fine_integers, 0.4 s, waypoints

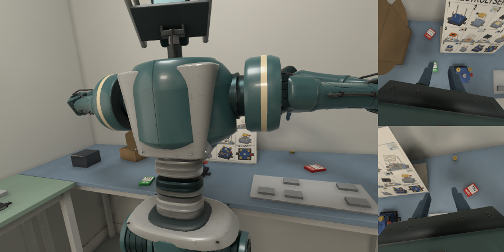R 493 -285 246, 49 5 -87, 9 -100 -1, 52. L 418 268 308, 46 -10 -88, -21 -98 0, 36. Base. Camera -458 -214 419, 91 36 -20, 35 -93 -8
49312,-28550,24608,-30027,-1365,-7958,5172,41786,26754,30811,29822,-3149,7376,3604,0,0,0

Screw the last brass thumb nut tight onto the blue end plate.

60351,-32819,15475,-30317,1515,-8865,5172,41789,26755,30810,29820,-3151,7373,3604,2,6,0
